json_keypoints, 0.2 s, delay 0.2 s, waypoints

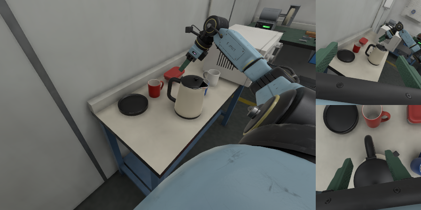R 424 -626 270, 47 12 -87, 24 -97 -1, 61. L 374 49 490, 34 -93 -11, -92 -36 16, 110. Camera 77 -61 606, 50 -55 -67, -74 -68 0
{"right": {"points": [367.2, -639.9, 374.9, 414.0, -586.3, 270.2, 433.1, -665.0, 269.7]}, "left": {"points": [333.2, 161.0, 503.2, 314.7, 25.8, 500.4, 434.2, 72.4, 479.0]}}

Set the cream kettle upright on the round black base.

{"right": {"points": [426.5, -623.9, 335.2, 455.7, -577.8, 221.8, 474.2, -651.6, 222.1]}, "left": {"points": [333.5, 161.1, 503.0, 315.0, 25.9, 500.3, 434.5, 72.5, 478.8]}}
